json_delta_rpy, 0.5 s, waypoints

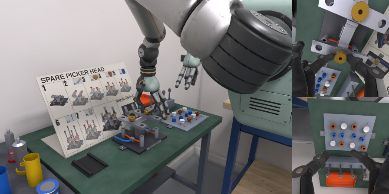R 463 -295 176, 1 0 -100, -14 99 0, 42, tips 0 -32 145, 23 102 130, 0 29 146, -23 102 130. L 494 -20 116, 0 0 -100, 96 27 0, 21, tips 0 21 145, 23 -80 145, 0 -19 146, -23 -79 145. Base. Camera -47 613 463, 62 -71 -33, -75 -66 2

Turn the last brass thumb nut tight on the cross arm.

{"right": {"position": {"x": 0.1, "y": 0.2, "z": 0.0}, "thumb": {"thumb_x": 0.0, "thumb_y": 0.4, "thumb_z": -0.1}, "index": {"index_x": 0.0, "index_y": 1.7, "index_z": -0.9}, "middle": {"middle_x": 0.0, "middle_y": -0.4, "middle_z": 0.3}, "ring": {"ring_x": 0.0, "ring_y": 1.7, "ring_z": -0.9}}, "left": {"position": {"x": 0.8, "y": 0.5, "z": -0.8}, "rotation": {"roll": 0.2, "pitch": -0.3, "yaw": -59.7}, "grip": 0.06, "thumb": {"thumb_x": 0.0, "thumb_y": -6.3, "thumb_z": -1.9}, "index": {"index_x": 0.0, "index_y": 0.5, "index_z": 0.3}, "middle": {"middle_x": 0.0, "middle_y": 12.6, "middle_z": -4.1}, "ring": {"ring_x": 0.0, "ring_y": -0.4, "ring_z": 0.1}}, "base": {"forward": 0.0, "left": -0.1, "turn_left": 0.0}}
